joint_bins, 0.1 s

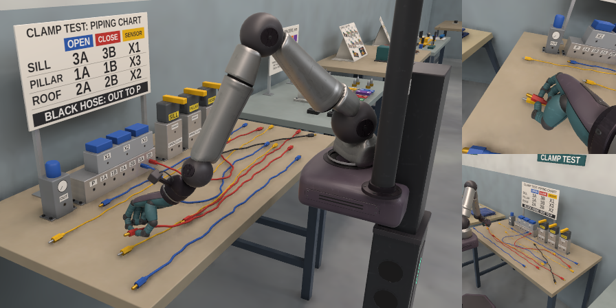R joints -47 50 3 104 55 -26 8, 472 409 46, 10 46 -88, 98 -19 1, 3, tips 18 34 106, 18 58 107, 6 45 62, -10 43 55, -22 42 50. Torso joints 742. Base. Camera -234 1180 671, 46 -81 -37, -87 -50 2

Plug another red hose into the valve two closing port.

127 129 124 123 148 126 120 0 128 128 128 128 128 128 128 128 128 128 128 128 128 128 128 128 128 128 128
